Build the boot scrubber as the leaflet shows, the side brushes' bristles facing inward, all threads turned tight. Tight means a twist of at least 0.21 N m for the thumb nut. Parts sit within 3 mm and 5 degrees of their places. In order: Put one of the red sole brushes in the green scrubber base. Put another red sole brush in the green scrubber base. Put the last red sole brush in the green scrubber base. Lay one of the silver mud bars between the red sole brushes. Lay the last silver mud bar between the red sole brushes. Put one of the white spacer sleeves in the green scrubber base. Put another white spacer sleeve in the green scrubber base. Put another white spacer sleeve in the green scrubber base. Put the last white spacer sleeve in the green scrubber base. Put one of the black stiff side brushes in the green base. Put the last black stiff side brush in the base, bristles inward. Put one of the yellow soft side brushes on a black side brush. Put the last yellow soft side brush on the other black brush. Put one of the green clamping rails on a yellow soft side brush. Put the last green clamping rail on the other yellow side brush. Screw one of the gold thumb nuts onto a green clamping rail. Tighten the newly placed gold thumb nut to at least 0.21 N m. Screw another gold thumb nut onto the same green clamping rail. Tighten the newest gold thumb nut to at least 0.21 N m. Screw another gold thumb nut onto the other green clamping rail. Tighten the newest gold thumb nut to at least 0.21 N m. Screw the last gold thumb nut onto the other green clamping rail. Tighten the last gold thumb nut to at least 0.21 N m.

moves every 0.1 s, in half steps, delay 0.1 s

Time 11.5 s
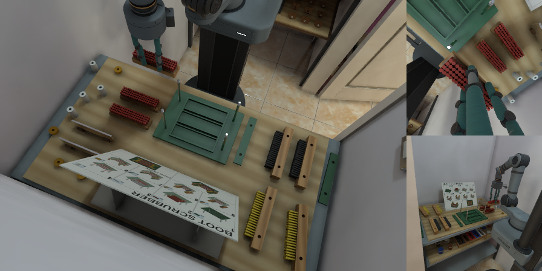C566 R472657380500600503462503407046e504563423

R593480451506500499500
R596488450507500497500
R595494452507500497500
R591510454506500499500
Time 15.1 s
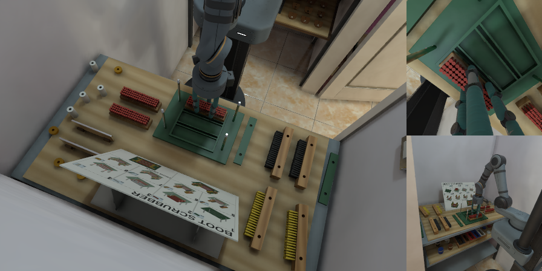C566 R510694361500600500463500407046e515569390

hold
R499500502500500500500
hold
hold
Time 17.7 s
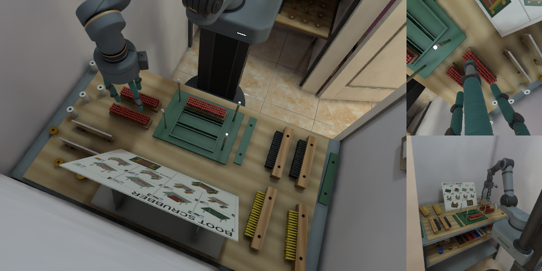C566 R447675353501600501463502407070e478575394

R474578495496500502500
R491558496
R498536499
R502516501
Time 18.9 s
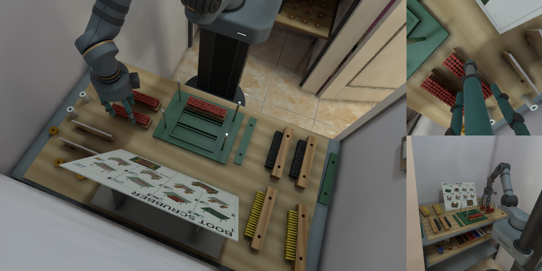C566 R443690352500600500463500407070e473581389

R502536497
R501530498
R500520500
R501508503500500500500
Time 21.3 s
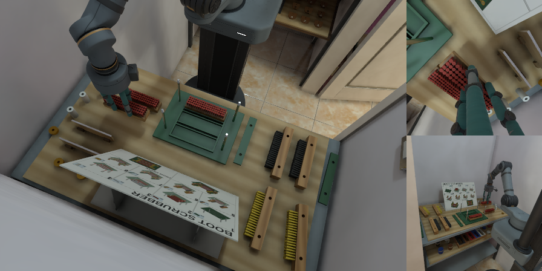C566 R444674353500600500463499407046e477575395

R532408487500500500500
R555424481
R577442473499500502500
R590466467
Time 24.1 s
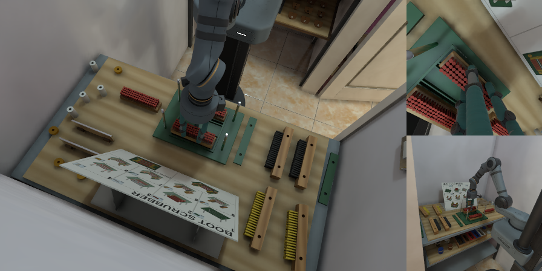C566 R500690335493600493463491408046e512574381

R502506501
R505504503
R508502503
R506502502
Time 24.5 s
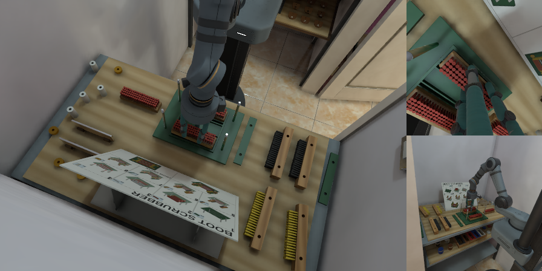C566 R501691335493599493463491408046e512575381

R502502501504500498500
R500506500509500494500
R498510499511500490500
R498512499508500491500
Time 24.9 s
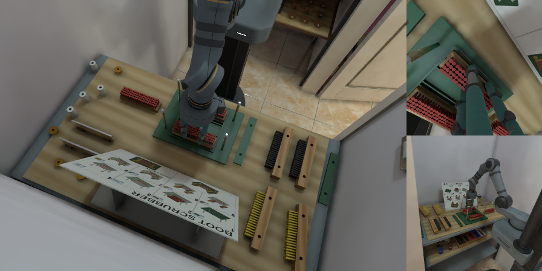C566 R500692335497600498463497407046e510577378

R497510498507500493500
R498506499
R498504499
hold
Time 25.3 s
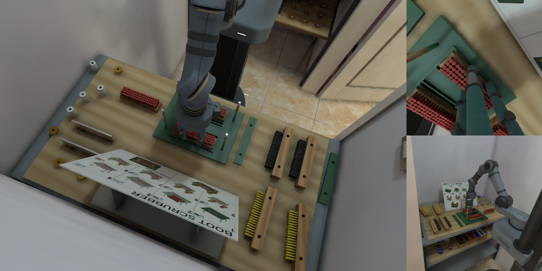C566 R500694334500600501463501407046e508579375

hold
R500502500500500500516
hold
R500500500
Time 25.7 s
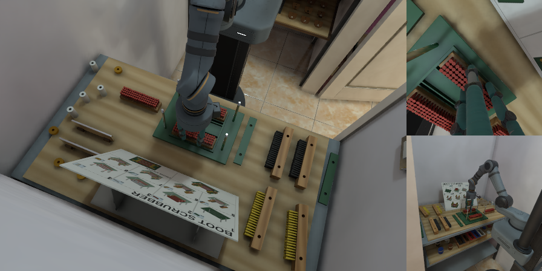C566 R500694335500600501463501407057e507579375

hold
hold
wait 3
R500486500
R498470499
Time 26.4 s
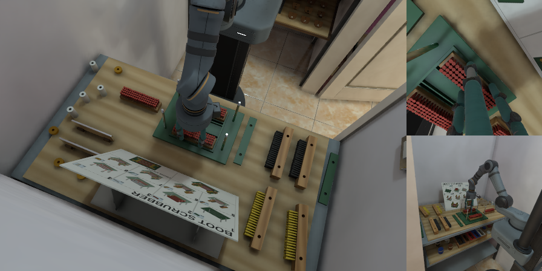C566 R500694335500600501463501407062e508579376

R497448501
R495430504
R486412510
R473406520500500500508
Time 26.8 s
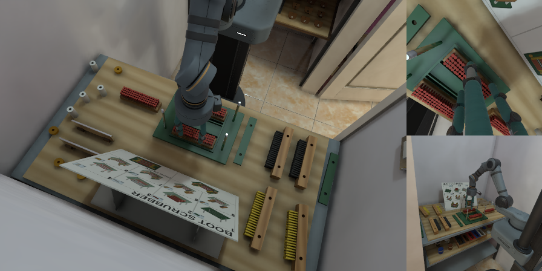C566 R499681335500600501463501407062e508573384

R450418534
R430438546
R418466554
R411488562
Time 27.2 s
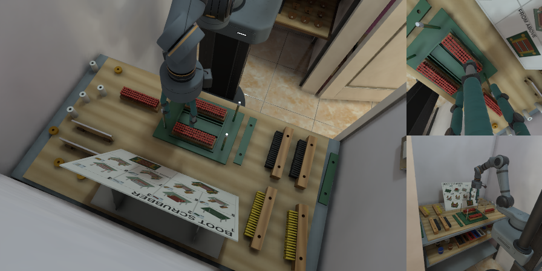C566 R487664343500600500463500407070e502568396

R410500563
R411506562
R412514563
R413524561
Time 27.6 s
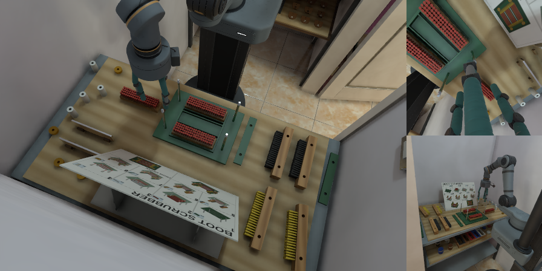C566 R467665357500600500463500407070e492567404

R423544553500502500500e457506508
R436564544
R457578530
R474582519
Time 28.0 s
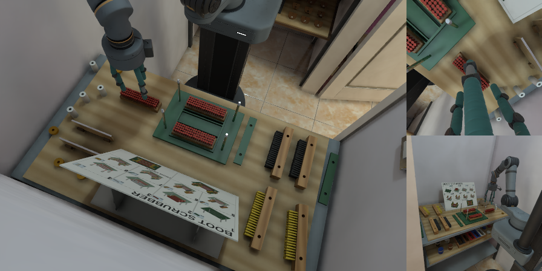C566 R451676368501600500462500407070e481570404

R490564508
R499538502
R500518500
hold
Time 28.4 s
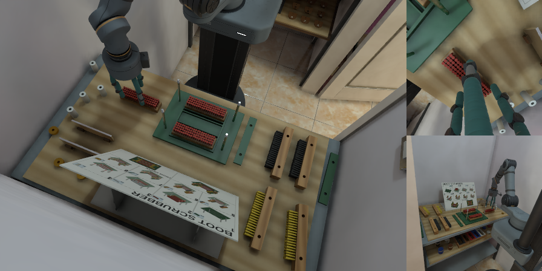C566 R449688369500600500462500407070e477573400

R500500500
hold
hold
R503508499
R506518499500498500500
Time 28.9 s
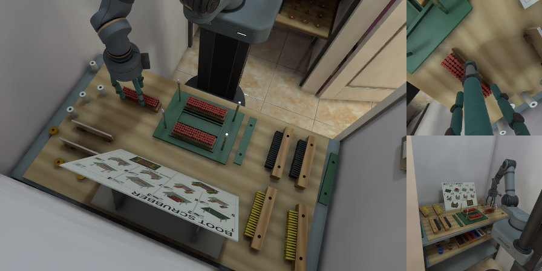C566 R449688369500600500462500407070e477573400

R506530499
R504536500
R502532501
R500520500
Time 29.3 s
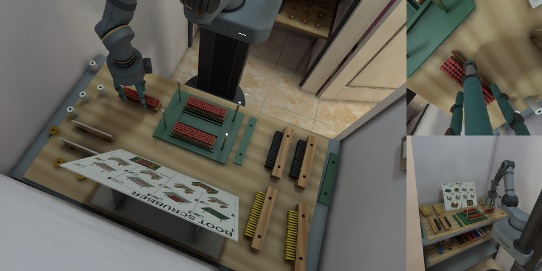C566 R450695369500600500463500407070e474576396

R502508501
R502500504
hold
hold
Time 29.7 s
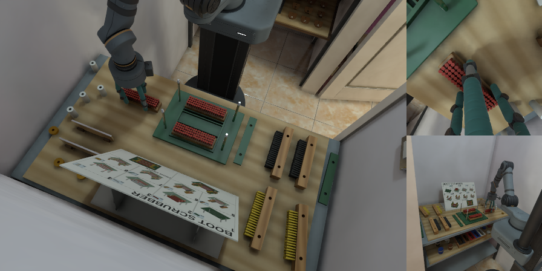C566 R450697370500600500463500407070e474576396

R500500500
R500500500500500500466
hold
hold
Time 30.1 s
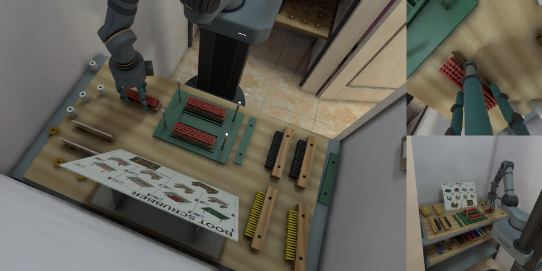C566 R450697370500600500463500407062e474576396

hold
hold
hold
hold
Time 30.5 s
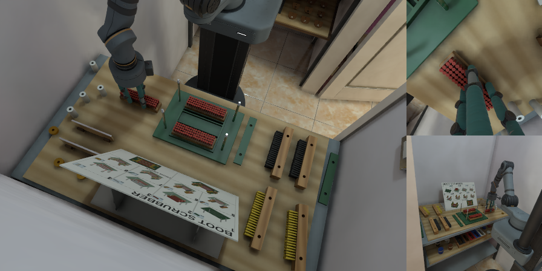C566 R450697370500600500463500407046e474576396

hold
hold
hold
R500488500
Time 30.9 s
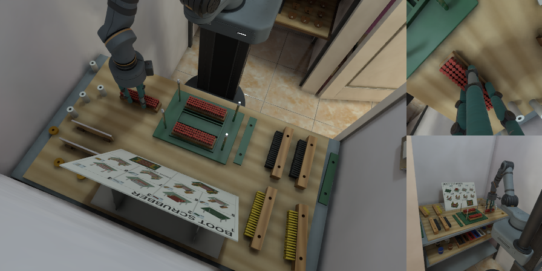C566 R450697370500600500463500407046e474576396

R504474498
R528466490499500502500
R556464479
R579470470498500503500
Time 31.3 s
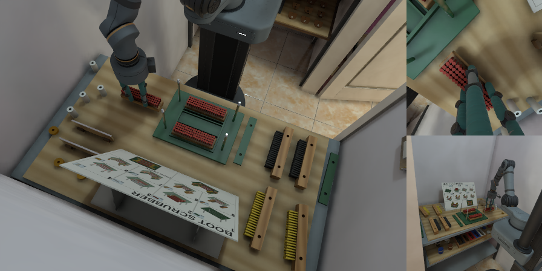C566 R456690368499600499463499407046e481572398

R590478463496500502500
R593480462496500502500
R593480462496500502500
R595480463496500502500
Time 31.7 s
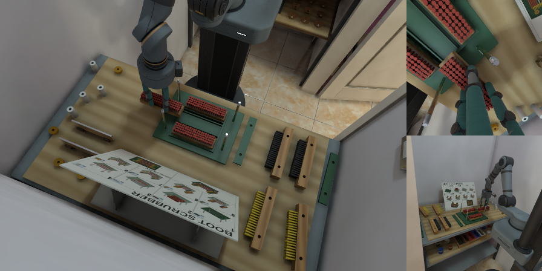C566 R479685358496600496463494407046e497568398

R593480462496500502500
R593480462496500502500
R590484463496500502500
R576508470496500502500
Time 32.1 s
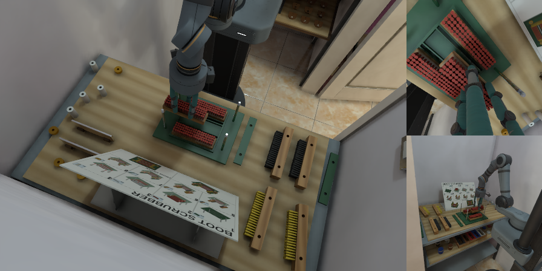C566 R500682350493600493463491408046e512567397

R557530477
R529536488
R508530495
R499516502
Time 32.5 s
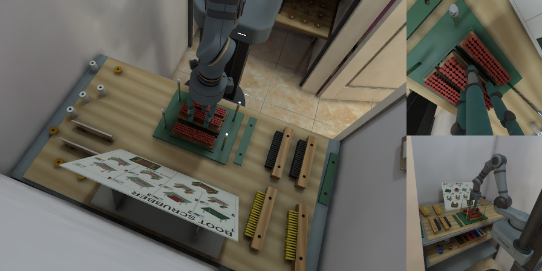C566 R505689348493599493463491408046e516569390

hold
hold
R500500500
hold
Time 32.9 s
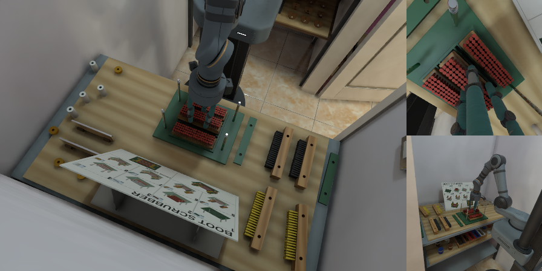C566 R505689348493599492463490408046e516569390

R500504500
R498506499
R499508502
R500508500
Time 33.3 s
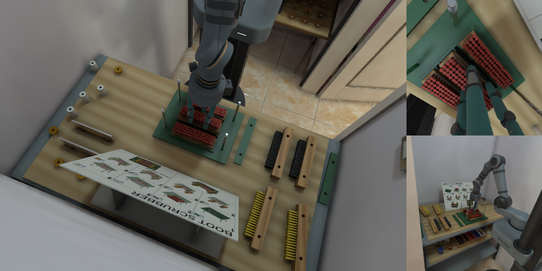C566 R505690348493599492463490408046e515570389

R503504502
R507502504
R508500503
R503502499504500498500
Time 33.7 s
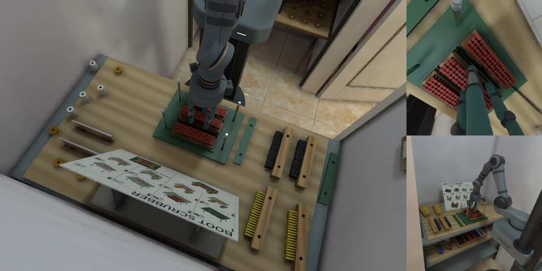C566 R506691349493599492463490408046e516570389

R501506498510500492500
R499510497511500490500
R498510499508500491500
R497510498506500494500
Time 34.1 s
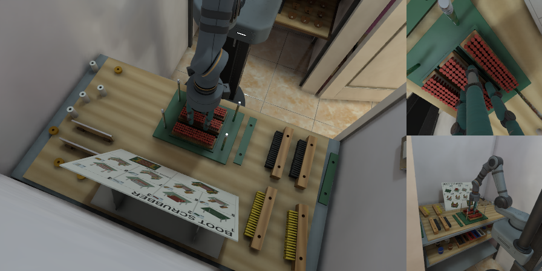C566 R505693348499600499463499407046e512572384

R498508499
R498504499
hold
hold
hold
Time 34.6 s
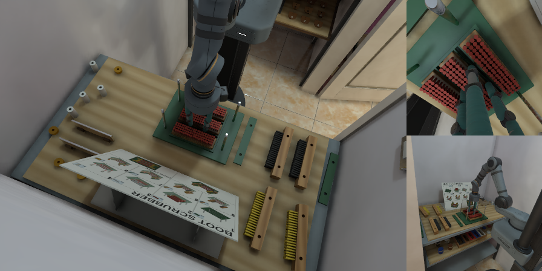C566 R505694348500600501463501407046e511573383

hold
R500500500500500500510
R500500500500500500508
hold
hold
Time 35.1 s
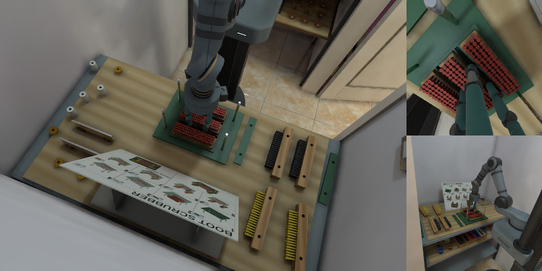C566 R505694348500600501463501407054e511573383

hold
hold
R500488500
R500470500
R498450499
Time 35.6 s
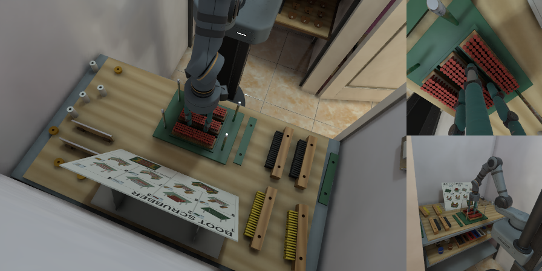C566 R505689348500600501463501407054e511572385

R496432500
R487414499
R476404497
R454410494e489488536
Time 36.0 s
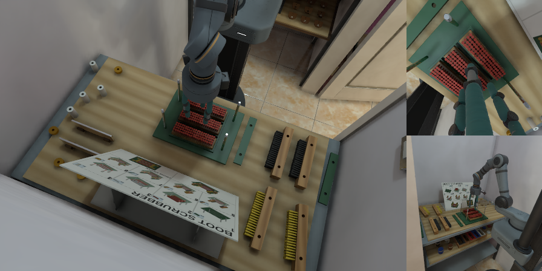C566 R502672347500600500463500407054e511567396

R433428493501500498521
R413458492
R397486491502502501500
R392510490
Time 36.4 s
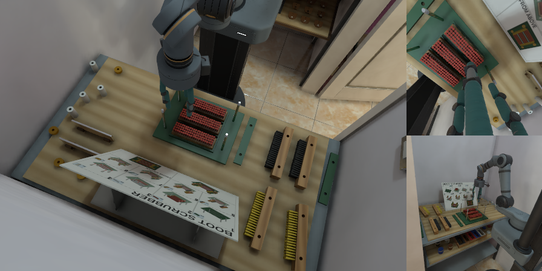C566 R484662346500600500463501407069e503568397

R396526488
R398534489
R399538490
R399538490
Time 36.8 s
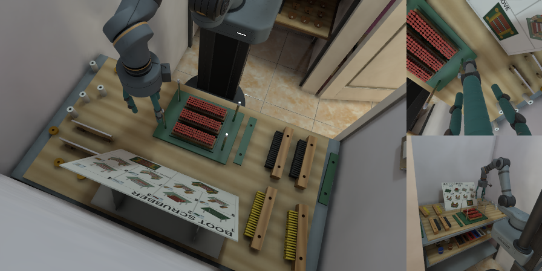C566 R462669343501600501462501407075e488574390

R399538490
R399540490
R399540490
R400538488
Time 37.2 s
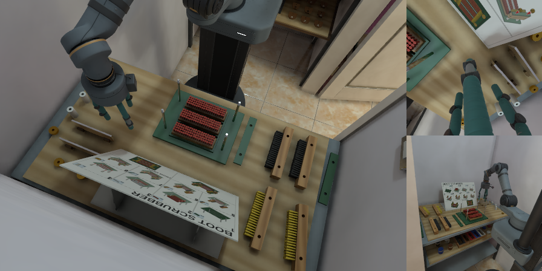C566 R437678341501600501462502407075e472584385

R403538488
R408538488
R416534491
R439524492
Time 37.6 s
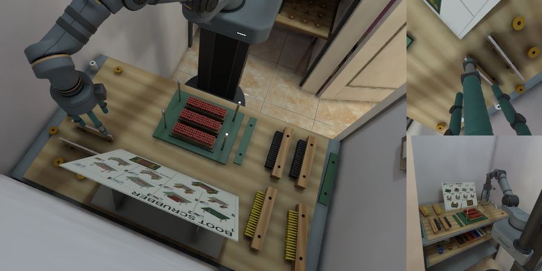C566 R420685339501600501462501407075e458600381

R461514494
hold
R496500500
hold
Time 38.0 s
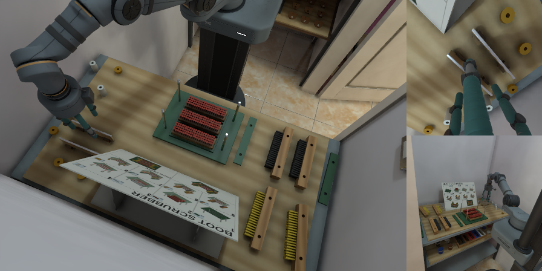C566 R415687339500600501462501407075e454605381

hold
R499506497498500499460
R500512496
R500514496
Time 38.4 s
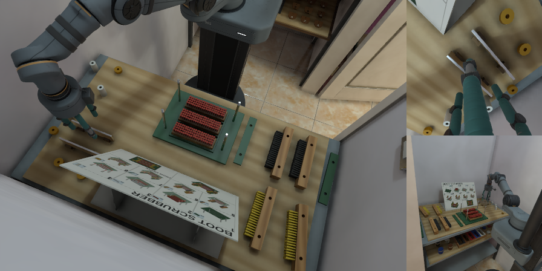C566 R415688338500600500462500407071e454606381

R502516494
R502518497500498500500
R500518500
R501512503
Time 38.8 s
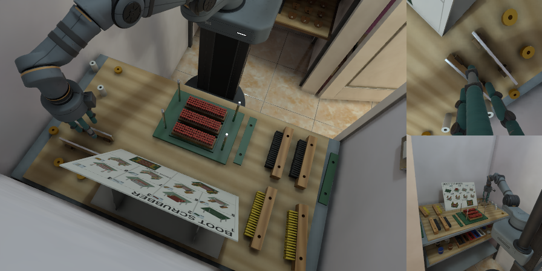C566 R415693337500600500463500407035e454608380

R501506506
R501502503
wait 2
R500500500500500500465
hold
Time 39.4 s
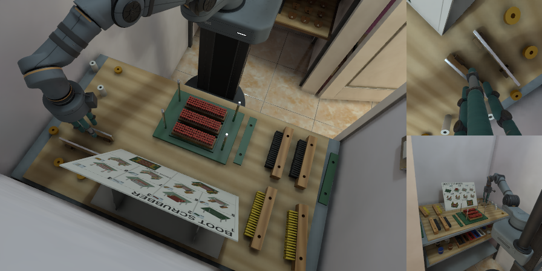C566 R415693338500600500463500407035e454607380

hold
hold
hold
hold
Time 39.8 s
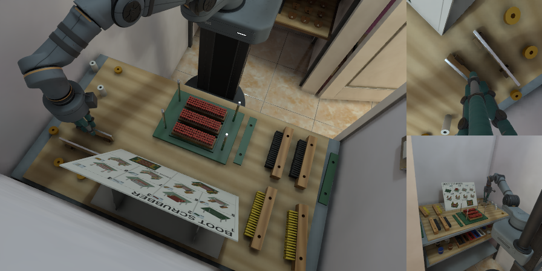C566 R415693338500600500463500407013e454607380

hold
hold
hold
hold
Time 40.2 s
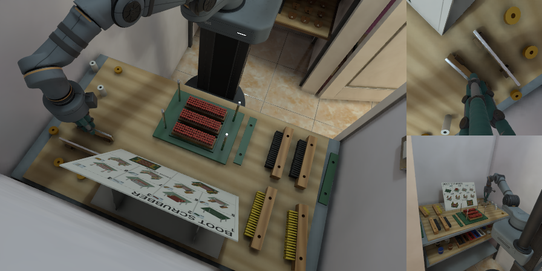C566 R415693338500600500463500407012e454607380

hold
hold
R500486500
R502470501
R503450502
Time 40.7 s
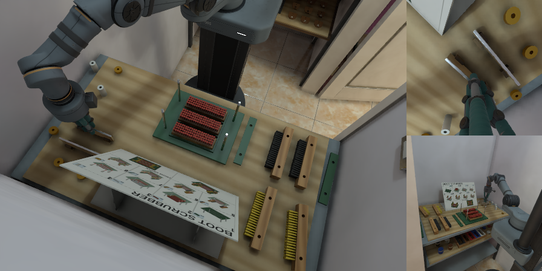C566 R415690338500600500463500407012e454606381

R508432505
R529424518499500502500
R551426532
R572448544496500502500e571402541
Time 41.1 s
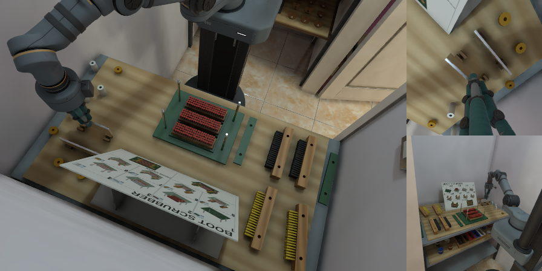C566 R421675342499600498463498407011e461591386

R584474551
R593490555497500501500
R594494558497500501500
R593496559497500501500
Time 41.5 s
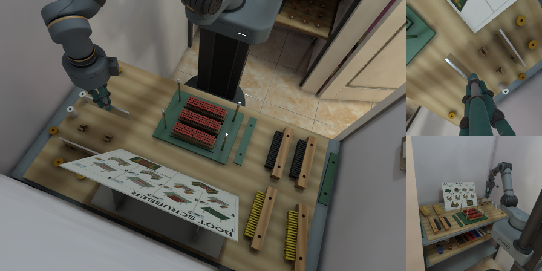C566 R437671352497600494463493407011e479573398

R594496558497500501500
R596496554497500501500
R597496548499500502500
R601496531497500501500
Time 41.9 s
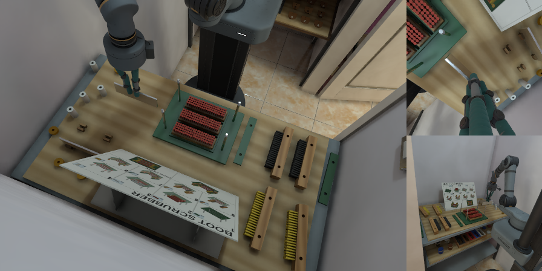C566 R458670364494599490463489408011e497565411

R604496508496498502500e585488531
R603496480493498503500e580494513
R598494458493500503500
R589494443493500503500
